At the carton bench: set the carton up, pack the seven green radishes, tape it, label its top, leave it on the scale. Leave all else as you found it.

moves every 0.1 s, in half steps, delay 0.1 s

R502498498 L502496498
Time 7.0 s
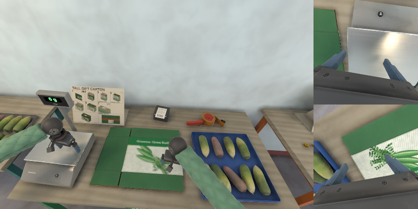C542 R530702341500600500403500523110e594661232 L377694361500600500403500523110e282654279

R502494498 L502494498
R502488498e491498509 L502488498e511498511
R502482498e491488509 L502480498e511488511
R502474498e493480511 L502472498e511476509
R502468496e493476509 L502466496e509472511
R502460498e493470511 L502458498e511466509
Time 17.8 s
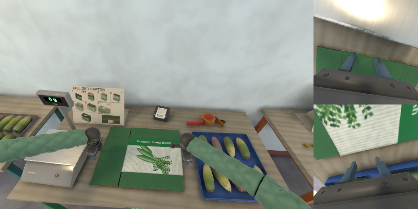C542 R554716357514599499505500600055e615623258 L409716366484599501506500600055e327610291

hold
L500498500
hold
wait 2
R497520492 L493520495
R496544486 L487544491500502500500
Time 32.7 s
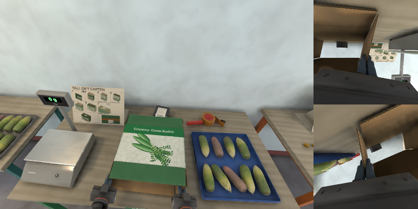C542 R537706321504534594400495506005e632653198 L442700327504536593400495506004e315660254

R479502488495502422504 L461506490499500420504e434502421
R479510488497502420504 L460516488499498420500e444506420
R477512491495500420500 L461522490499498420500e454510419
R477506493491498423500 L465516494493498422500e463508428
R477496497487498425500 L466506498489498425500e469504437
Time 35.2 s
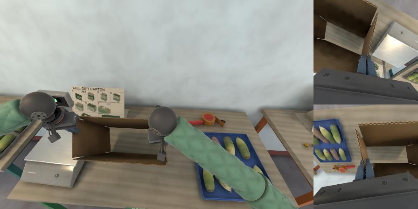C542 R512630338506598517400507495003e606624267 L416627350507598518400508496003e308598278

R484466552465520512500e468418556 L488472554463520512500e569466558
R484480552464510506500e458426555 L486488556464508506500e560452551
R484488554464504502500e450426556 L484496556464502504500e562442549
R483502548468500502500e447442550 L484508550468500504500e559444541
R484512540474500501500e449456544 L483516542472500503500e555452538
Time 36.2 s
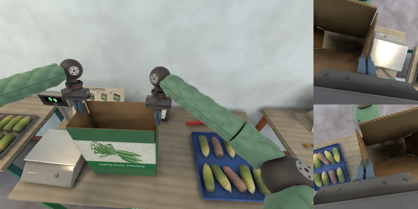C542 R506629359497594466400500508003e592596284 L410629372498594466400501508003e328577293

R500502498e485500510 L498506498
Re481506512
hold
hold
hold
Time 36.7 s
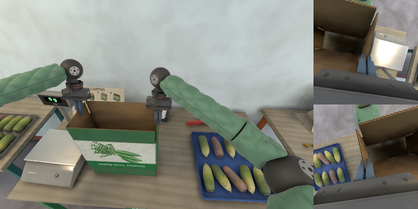C542 R506630359497594467400500509003e592594284 L411629372498594466400502509003e328577294

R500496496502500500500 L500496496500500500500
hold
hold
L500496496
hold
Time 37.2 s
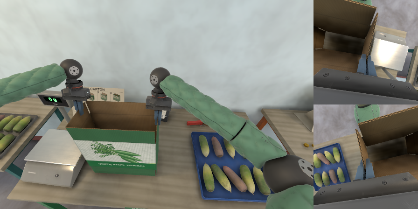C542 R506630359497594467400500509003e593594284 L411629372499594467400502509003e328578293

hold
hold
R502498498500500500532 L502496498500500502532
hold
hold
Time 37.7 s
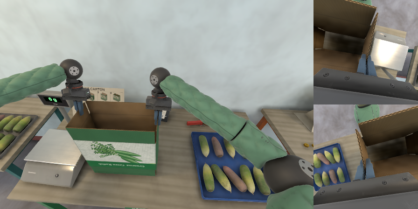C542 R506630359497594467400500509016e593595284 L411629372498594467400502509003e328578293

R500496498
hold
hold
R500498502504498500500 L500500498504498500500
R500502516518498500500e496472504 L500506502520496500500
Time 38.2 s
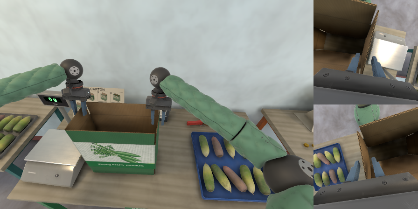C542 R506630360498595468400500508035e593594284 L411629372498595468400501508035e327577293

R500506532536498498500e508464497 L501510506536498500500
R502502538546496497500e509480495 L501506506546498499500
R498502534542498497500e504498498 L505502506542498497500
R482496522526500499500e483502512 L519496504524498497500
R471498509 L534498500
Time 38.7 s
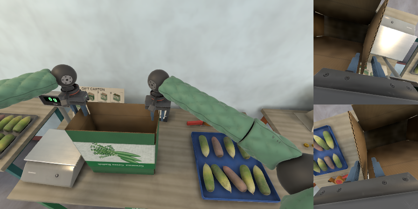C542 R504631368500600500400500507035e597588282 L412631374500600499400500506035e319577288

R462500504 L540500499502500500500
R460508503 L542506497e537506526
R456516499 L548516494e541506527
R451528498 L549526492
R455542497 L547540492
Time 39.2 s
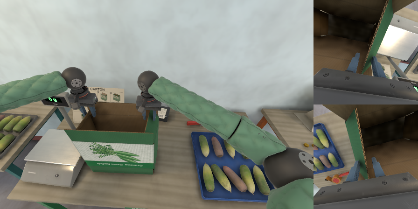C542 R495633370501600500400501507036e591588285 L422633374500600500400500506036e324577291

R461552496 L540552495
R468566498 L536566496
R478568499e473540511 L524570495
R500566496e488534503 L502566496
R520556496 L480554498
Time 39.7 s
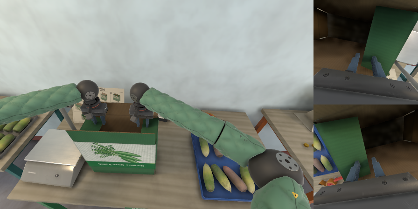C542 R487650370501600500400501506035e585597288 L429650374499600500400499506035e330585295

R536544494 L466544498
R540530493 L461530496
R538520494 L466520498
R532512494 L470514497e498512498
R524508495 L476506499e502504502
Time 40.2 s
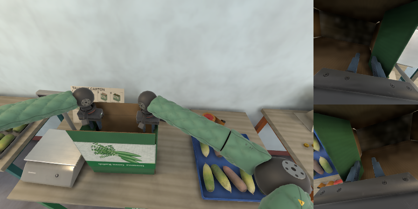C542 R495657369500600500400500506035e590600285 L422657374500600501400500507035e325589292

R518504496 L484502498
R512502497 L490502497
hold
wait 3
R506498497 L496500496
R494496497 L506498497
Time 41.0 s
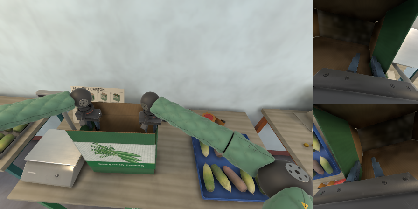C542 R497658369500600500400500506034e592601284 L420658374500600501400500507034e324588291

R480490498e472496517 L522492495
R462476498 L540476495
R454458499 L548458494
R462436498 L538434494
R481420496 L521420493
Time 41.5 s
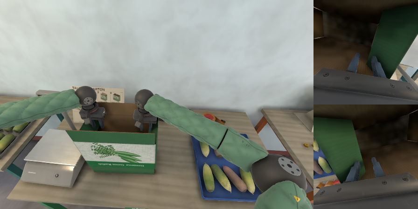C542 R488652370500600500400500506035e586597288 L428652374500600500400500506035e329585294

R494418497 L507414495
R498420496e481466512 L504412496e515468506
R500414496e481460512 L499400492e515458506
R498404496e479460510 L494394485e510456503
R493406491e478466515 L488400467
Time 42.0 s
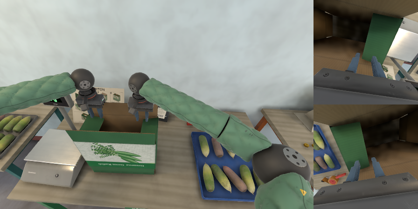C542 R487632370500600500400500507035e585588289 L430630373500600500400500506035e329576294

R486410487e475464513 L484408451
R482426484 L481432444
R480436484 L479448444
R482450484 L483460454
R486462487 L488470465
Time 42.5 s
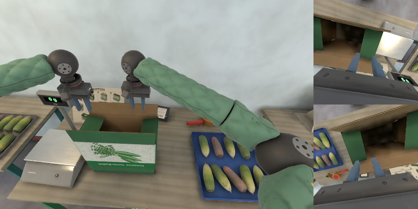C542 R483610367500600500400500507035e582578290 L425609361500600501400500506035e321566288

R493478493 L497484478
hold
hold
L502496498
hold
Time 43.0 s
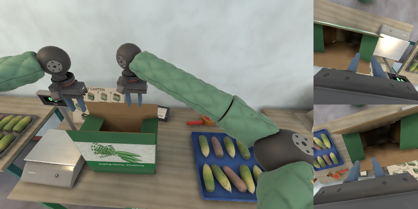C542 R481606366500600500400500507035e581576291 L423606357500600500400500506035e319565286

hold
R503496494 L504496496
L506494495
hold
hold
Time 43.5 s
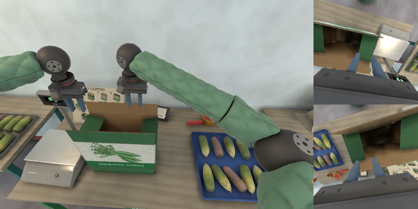C542 R481605365500600500400500507035e581576291 L423605356500600500400500506035e318565286

hold
hold
R499506524500498500530 L503508473500498500500
R496516553500496500500 L502518451
R492522567500496500500 L502524443500496500500
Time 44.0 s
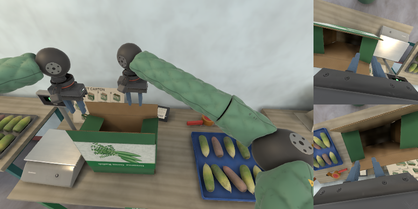C542 R480607371500600500400500505039e577577293 L423608351500600500400500505035e316566285

R492522569500496500500e442508525 L503526443
R495528559 L505530453498498500500e494516497
R497534545502498500500 L504532463498498500500
R501536522 L506530479
R503534506 L505528489
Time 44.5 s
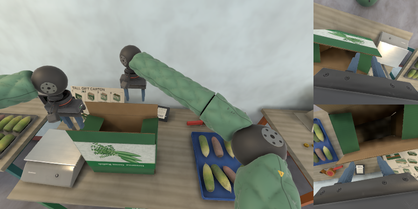C542 R479616385500600500400500503065e569580297 L424617341500600500400500503035e312570282

R504528500 L503520494
R502518498 L502514496
R502508498 L502510498
R502502496 L502506498
R502504482
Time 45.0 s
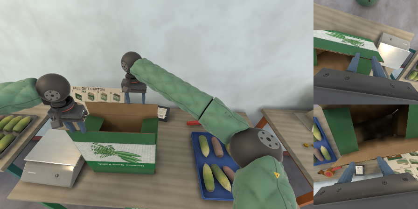C542 R479621385500600500400500503065e569582297 L424621341500600500400500503035e312572282

R500506468
R501510458e511510495 L502504498
R501516454
R500524452
R500534450 L500502500
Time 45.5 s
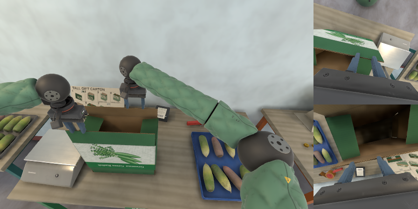C542 R478622375500600501400500503065e575583294 L424621341500600500400500503035e312572282

R501544454
R501550460
R502552466
R503554470
R503550477e502528498
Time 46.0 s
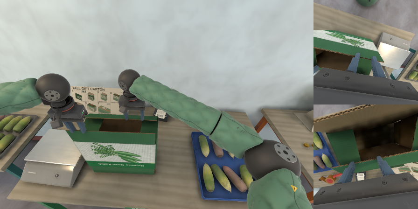C542 R478632365500600500400500503065e580590291 L424621341500600500400500503035e312572282

R504546483e502522498 L502504498
R503540490 L501504510
R503532494 L501506526
R504518496 L502510538
R504504498 L501516544
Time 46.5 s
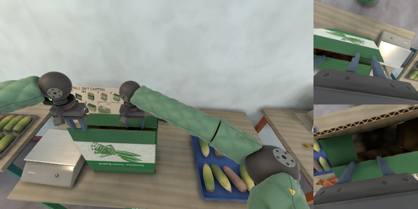C542 R478641363500600500400500503065e581593291 L424621346500600499400500503035e314573284

R504472498 L502524548e529510523
R504440496 L501532546
R504404496 L501538542
R508384497500502500500e489450507 L502542536
R533384504500510500500e504446498 L501546530
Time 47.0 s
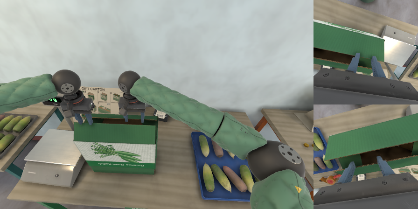C542 R479627364500600500400500503065e582588291 L425627357500600499400500503035e318574287

R566398511500522500500 L501548524
R601434517500534500500 L502548516
R621470522500540500500 L503542512e516520512
R634490525498542500500 L503540508
R632494525500542500500 L500532502
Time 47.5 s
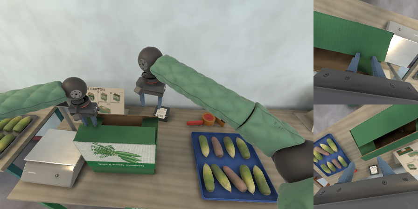C542 R502608368500600500404500530065e592578285 L425638363500600499400500503035e321579289

R632498527500544500500 L500524498
R628494525500544500500e537504472 L500502498
R628492525500544500500e533498472 L498468498
R628492525500544498500e526502477 L500434498e513478509
R626492524500542498500e518504484 L502402498500510500500e517456510
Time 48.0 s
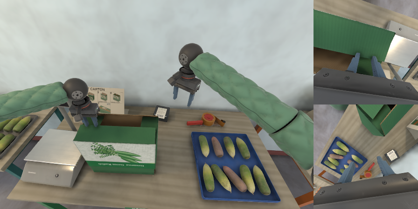C542 R541608377500600499427500569065e608578272 L425635363500600499400500503035e321579289

R630494525502542500500e517500486 L506382499502522500500e521450512
R626498524502542500500e511504491 L510404497500540500500e526468513
R626492526500542498500e502498498 L514426498500556500500
R626492526500542498500 L514448500500564500500
R624494526502544498500 L512460501500564500500
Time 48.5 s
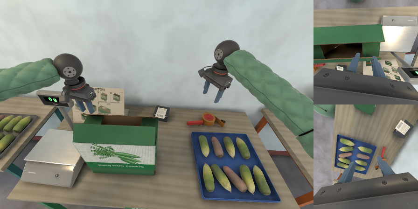C542 R573607383500600499457500590065e615577266 L428613364500600500407500537035e323569290

R616496525502540500500 L512468499500564500500
R609492524502538500500e482494516 L514470496500564500500
R599492519500534498500 L514472496500564500500e528500517
R584492514500530498500 L514474498500564500500e528498517
R566492513502524498500 L512476499500562500500e528498517
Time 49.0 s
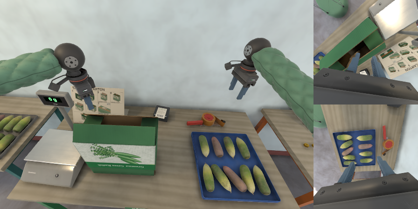C542 R604606390499600499491501600065e616575264 L432605364500600500445500583035e327567292

R553494510502518498500 L512484497500560500500e528504517
R527494505500510498500 L510484497500554500500e526504515
L510486499500548500500e526504515
L508488499500538500500
R498496496502500500500 L506490497500530500500
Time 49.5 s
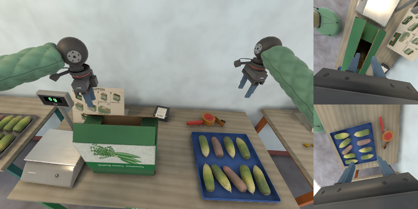C542 R614606392500600499503501600065e614574266 L436601364500600500493500600035e331566294

hold
L500496496500504498500
hold
L496498498502500500500
hold
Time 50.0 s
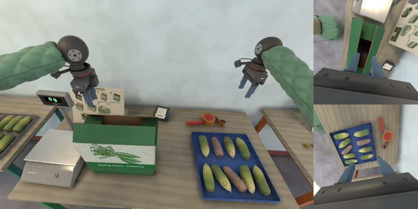C542 R614606392500600500503500600065e615574266 L436601364500600499503501600035e331566294

L498496496500500500500
hold
hold
R494496497 L496498498
R492496499 L496500498
